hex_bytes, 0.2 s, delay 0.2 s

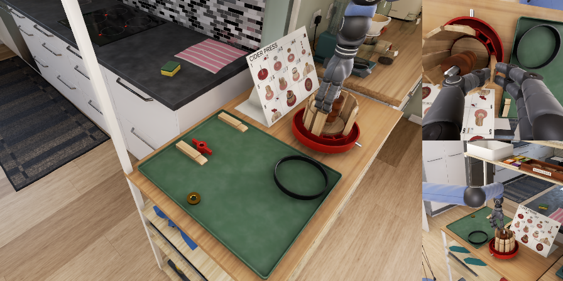R 388 547 742, -2 100 -3, -65 -3 -76, 5, tips 0 -14 176, 15 14 177, -15 13 178. Base. Camera 736, -1 69 72, 100 1 0

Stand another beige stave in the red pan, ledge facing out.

7FC80983E800800800FFF800800800800800800800800800800800800
